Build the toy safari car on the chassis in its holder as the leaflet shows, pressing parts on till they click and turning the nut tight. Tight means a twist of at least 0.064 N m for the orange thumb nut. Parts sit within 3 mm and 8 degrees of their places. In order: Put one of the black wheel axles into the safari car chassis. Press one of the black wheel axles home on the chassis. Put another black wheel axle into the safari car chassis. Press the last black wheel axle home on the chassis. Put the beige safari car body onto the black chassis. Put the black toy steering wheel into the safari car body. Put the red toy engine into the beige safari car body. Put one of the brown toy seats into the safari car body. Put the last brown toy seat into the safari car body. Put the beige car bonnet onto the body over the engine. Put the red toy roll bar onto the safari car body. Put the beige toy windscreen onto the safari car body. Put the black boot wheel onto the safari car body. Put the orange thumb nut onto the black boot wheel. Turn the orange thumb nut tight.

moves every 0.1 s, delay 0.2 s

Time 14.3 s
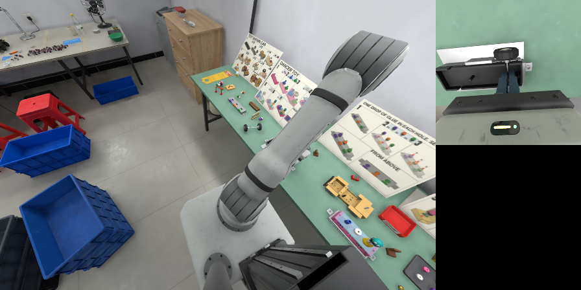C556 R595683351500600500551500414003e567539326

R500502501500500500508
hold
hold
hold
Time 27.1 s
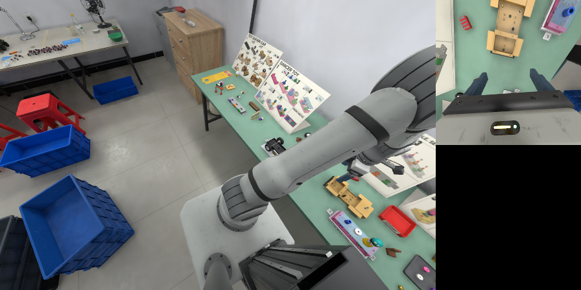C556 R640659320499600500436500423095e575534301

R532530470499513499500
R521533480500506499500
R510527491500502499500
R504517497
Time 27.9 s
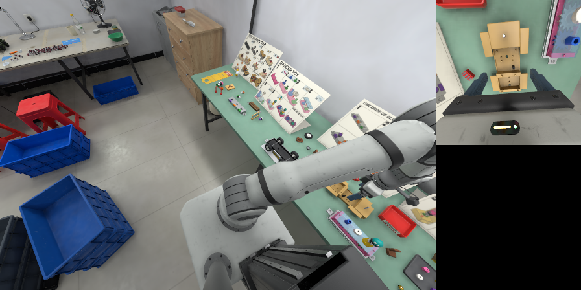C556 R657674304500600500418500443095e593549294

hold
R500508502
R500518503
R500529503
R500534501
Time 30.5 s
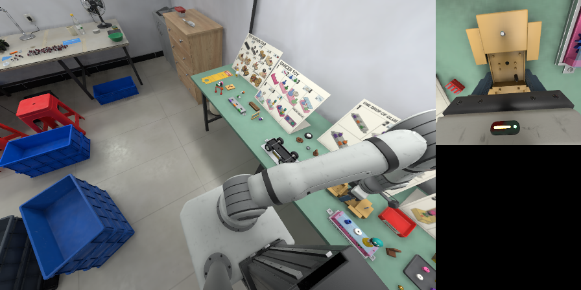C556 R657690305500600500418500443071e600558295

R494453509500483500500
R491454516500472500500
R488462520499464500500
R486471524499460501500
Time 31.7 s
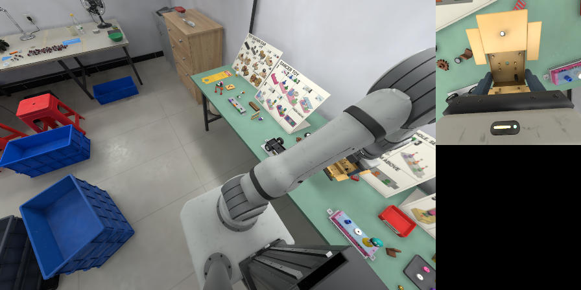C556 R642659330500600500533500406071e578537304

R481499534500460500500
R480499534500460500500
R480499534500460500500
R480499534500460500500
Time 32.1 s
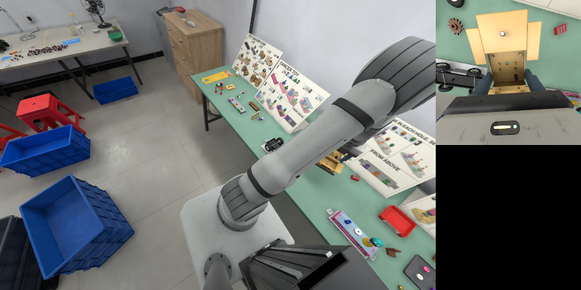C556 R634658344500600500578500438071e574536311

R480500533500460500500
R480501534500459500500
R480503534500459500500
R479507537500460500500
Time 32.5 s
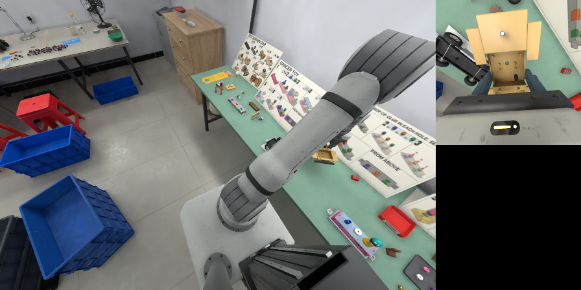C556 R625658357500600499600500490071e570536317

R478513538500463500500
R480522534501473500500
R484527526501485500500
R491523515501494500500
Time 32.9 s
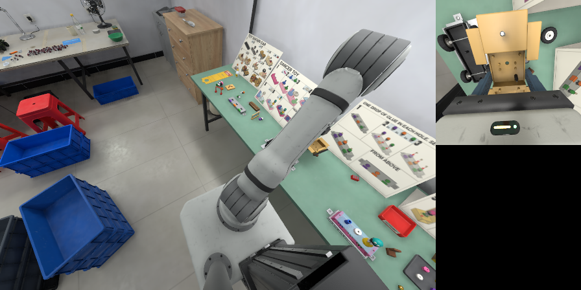C556 R616662372500600499590500544071e567538326

R497514507
R500507501
R500504499
hold
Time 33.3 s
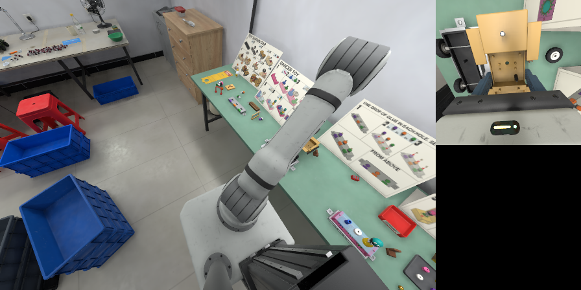C556 R613670378500600500586500551071e568543332

R500501500
hold
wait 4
R493500496
R485500491
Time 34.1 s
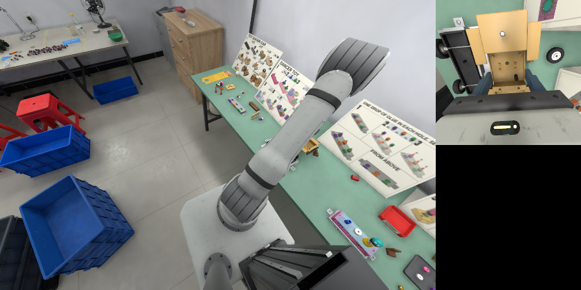C556 R613671377500600500586500551071e568544333

R476501486
R472501484500499501500
R469502483
R469501482
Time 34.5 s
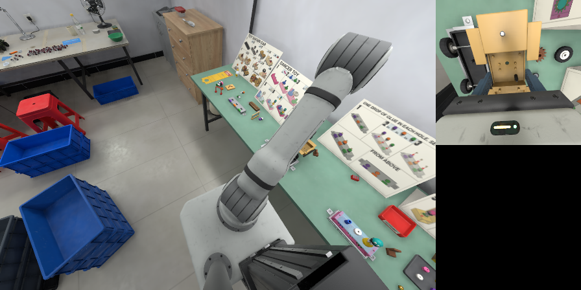C556 R608671374501600500586499551071e566541331

R469502481
R471504483
R477508487
R485512492
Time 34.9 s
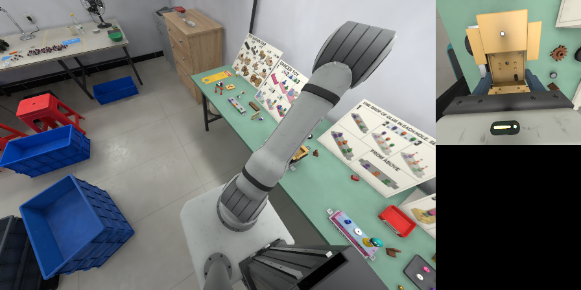C556 R594672366500600500586500552071e560536328

R493512496
R498511499
R500509499
R501507500
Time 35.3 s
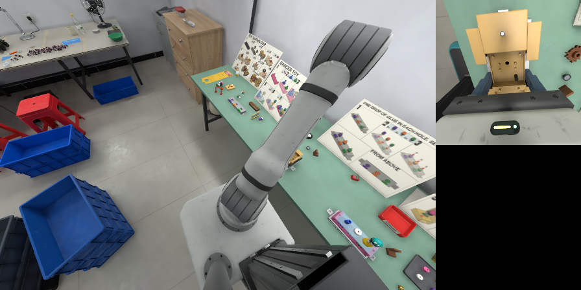C556 R589677363500600500586500552071e559536329

R501504500
R500502500
hold
hold
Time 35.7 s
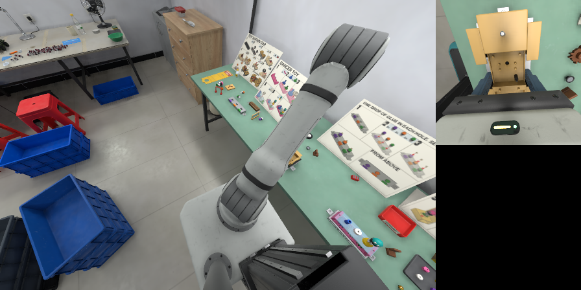C556 R589679363499600500586501552071e561537331

R500505500
R500508500
R500509500
R500510500500500499500
R500510500
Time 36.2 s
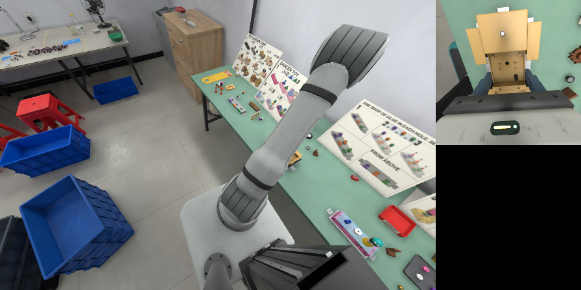C556 R589679363499600500586501552071e561538331

hold
hold
R500505500
R500500500
R500497500
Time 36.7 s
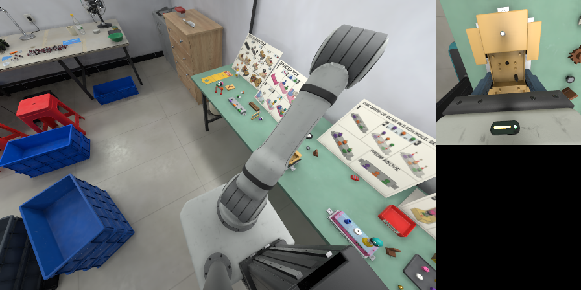C556 R589679363499600500586501552072e561538331

R500496500
R500496500
hold
hold
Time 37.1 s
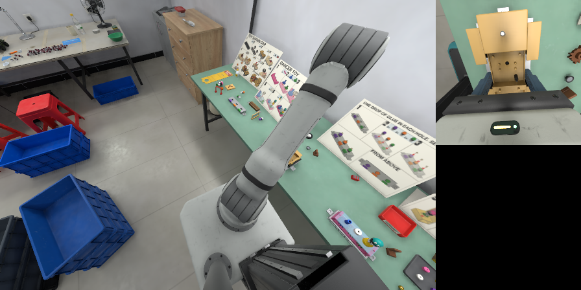C556 R589678363500600500586500552071e560537330

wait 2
R500501500
R500503500
R500503500
R500501500500500500513
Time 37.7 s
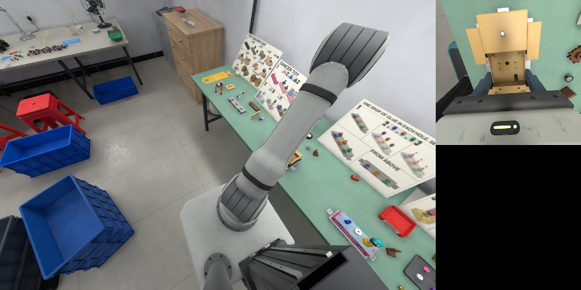C556 R589679363500600500586500552071e560537330

hold
hold
hold
hold
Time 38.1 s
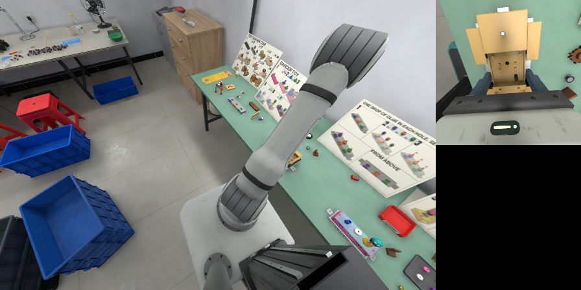C556 R589679363500600500586500552081e561537331

hold
R500492500
R501481500500500500460
R502465500500500500460
R507455501500500500460
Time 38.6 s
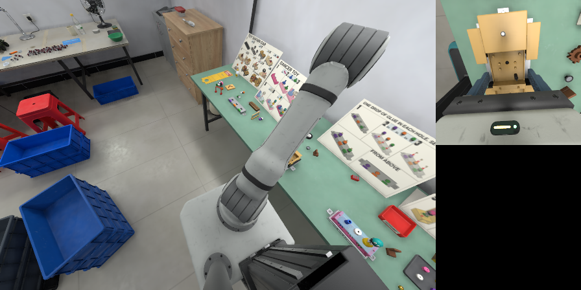C556 R589677363500600500586500552084e560537330

R523457505500500500467
R542468510500501500500
R555483514500502500500
R559494515500502500500
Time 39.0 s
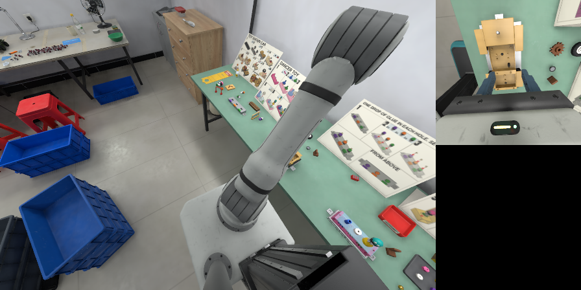C556 R595661364500600500586500552053e555529323

R559505514500502500500
R557515514500502500500
R549531512500503500500
R539542510
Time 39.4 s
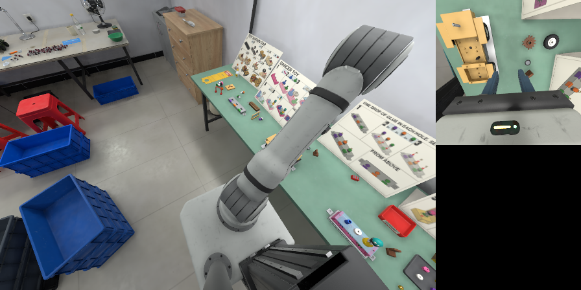C556 R616659370500600500587500550043e565536324

R524547506500502499500
R513543503
R504531501
R501518501
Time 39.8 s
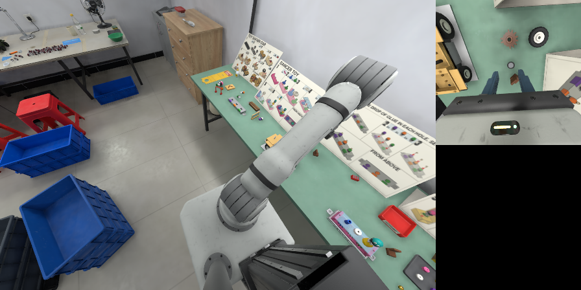C556 R632676374499600500589501546043e578552331

R500508500
hold
hold
R500500500
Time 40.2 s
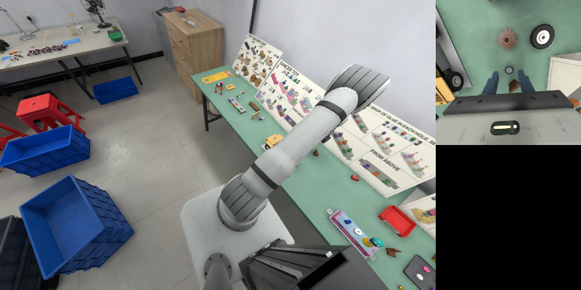C556 R633683374500600500589500546043e582557333

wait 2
R501508500
R501515500
R501518500
R501515500
R500509500
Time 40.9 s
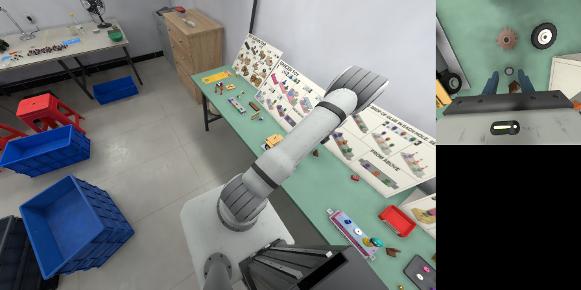C556 R633686374500600500589500546043e583559334

hold
hold
R500499500500500500460
R500500500500500500460
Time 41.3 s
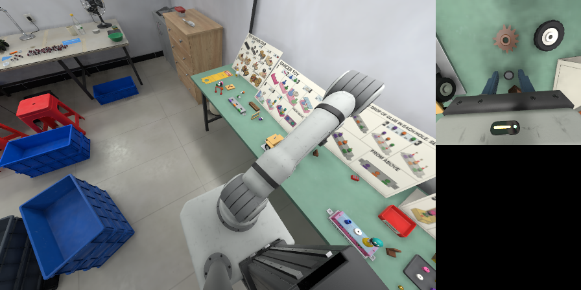C556 R633690374500600500589500546043e584562335

R500500500500500500460
hold
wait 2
R500499500500500500465
hold
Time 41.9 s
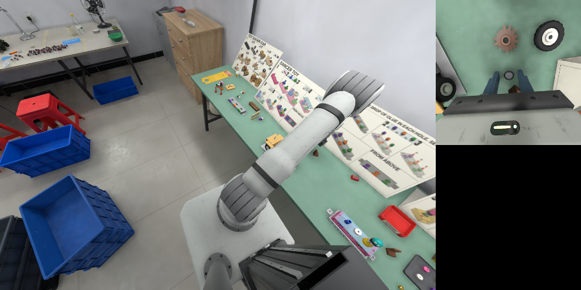C556 R633690374500600500589500546035e584562335

hold
hold
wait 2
R500490500
R500478500
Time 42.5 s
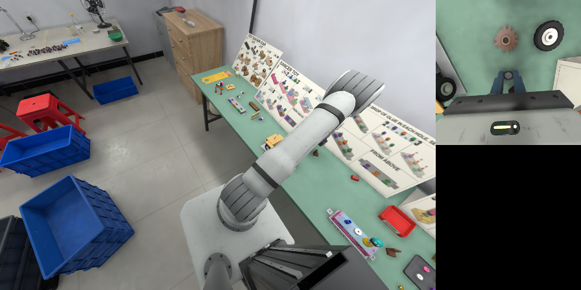C556 R633690374500600500589500546020e584562335

R497460499500499500500
R491448497
R481442495500498500500
R470445493500498500500
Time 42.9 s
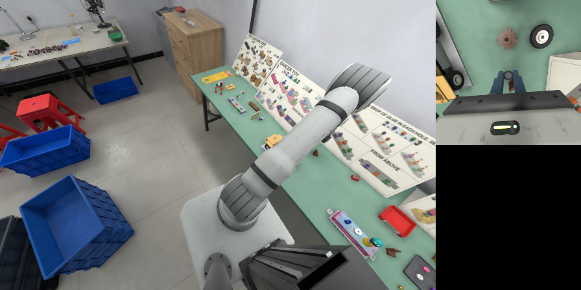C556 R633679374500600500588500547020e582557333

R456458490500497501500
R445474487
R438491485499498501500
R438504485499498500500
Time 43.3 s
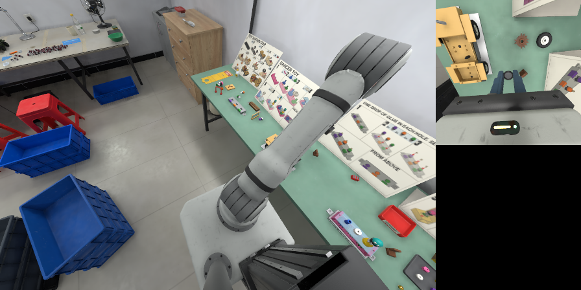C556 R619659371500600501587500550020e569539326

R448519488500498500500
R462528491
R480526495500499501500
R493516498
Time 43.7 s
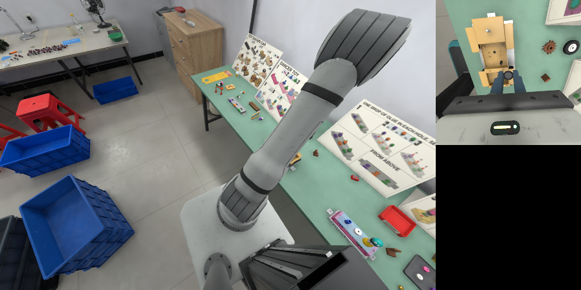C556 R596662365501600500585499552020e556530322

R499508500
R501504500
hold
R500501500
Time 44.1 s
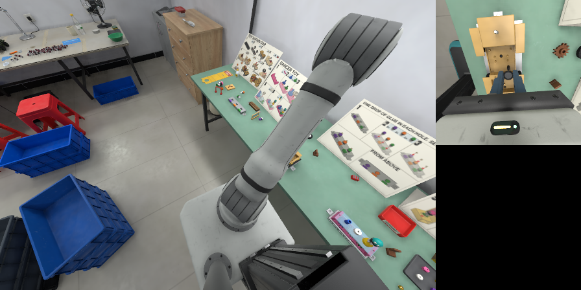C556 R593668364500600500585500552020e557532325

hold
hold
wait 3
R500505501
R500510501
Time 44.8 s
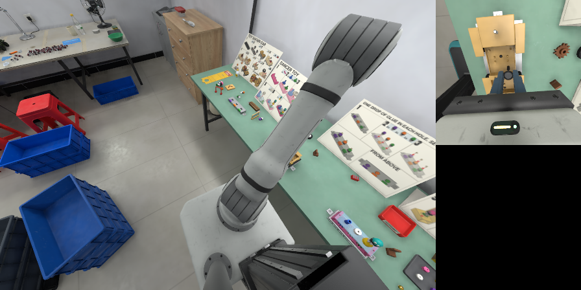C556 R593669364500600500585500552020e558533325

R500512501
R500510501
hold
hold
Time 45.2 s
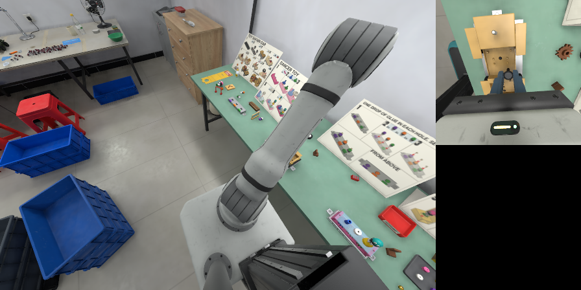C556 R593672364500600500585500552020e559534327

hold
R500503500
R500504500
R500506500
hold
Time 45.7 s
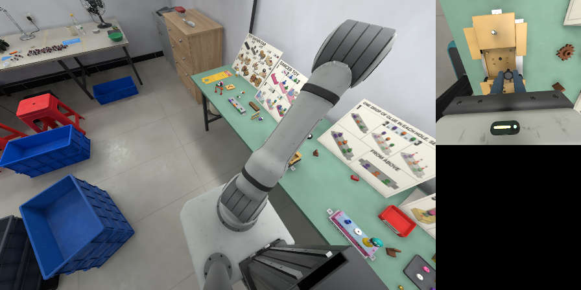C556 R593673364500600500585500552020e560535328

R500507500
R500506500
R500503500
R500500500
R500498500
R500497500
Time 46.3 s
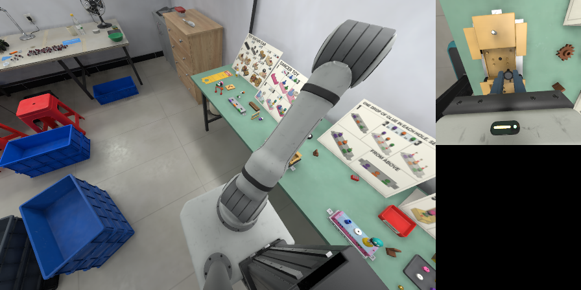C556 R593673364500600500585500552020e560535328

R500496500
hold
hold
hold
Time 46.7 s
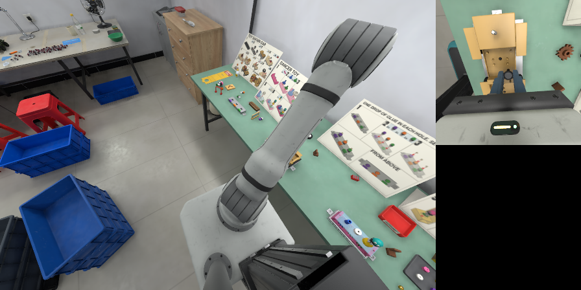C556 R593672364500600500585500552020e559535328

hold
R500502500
R500505500
hold
R500502500500500500513
hold
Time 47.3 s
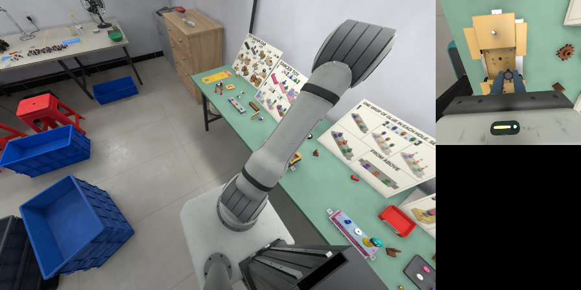C556 R593673364500600500585500552020e560535328

hold
hold
hold
hold
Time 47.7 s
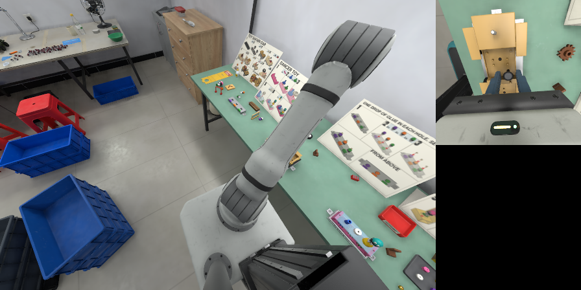C556 R593674364500600500585500552033e560535328

R500491500
R501480499
R510468495
R521463490500498500500
R538470484500495500500
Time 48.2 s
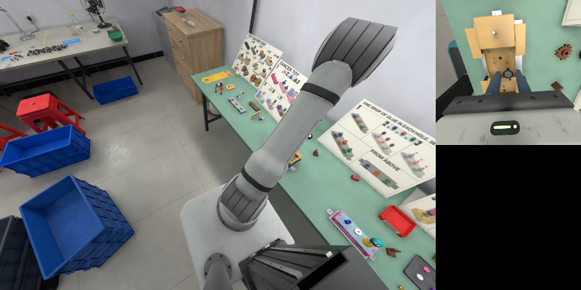C556 R593670364500600500585500552033e558533326

R550482478500492500500
R557493475499490500500
R558498474499488500500
R558500474499488500500
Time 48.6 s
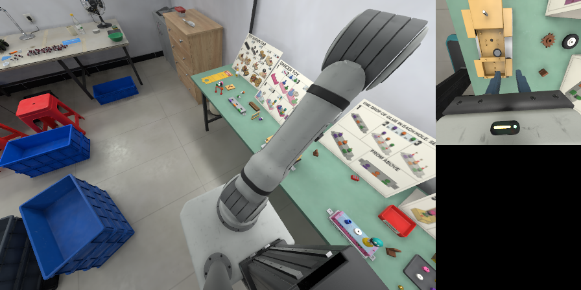C556 R607659359500600501582500558033e560530318

R558500474500488499500
R558501474500488499500
R557501474500488499500
R558502474500488499500
